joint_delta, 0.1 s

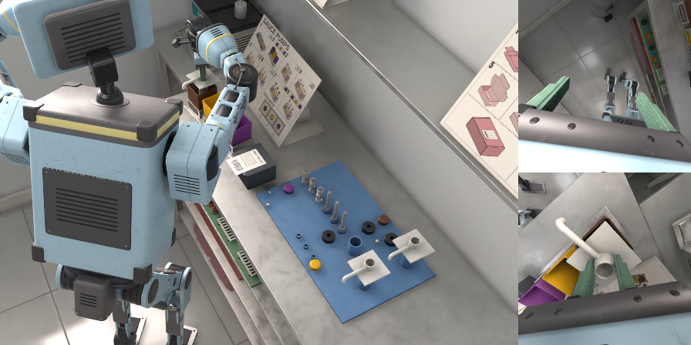R joints 114 11 -86 58 -94 91 -63, 630 -81 178, 3 0 -100, 94 34 3, 31. L joints 136 53 -68 119 122 -115 76, 358 243 408, 0 0 -100, 0 -100 0, 110. Torso joints 419. Base. Camera -948 -633 1578, 64 14 -76, 22 -97 1

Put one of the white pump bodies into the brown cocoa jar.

R499495498495498500502469 B500500500
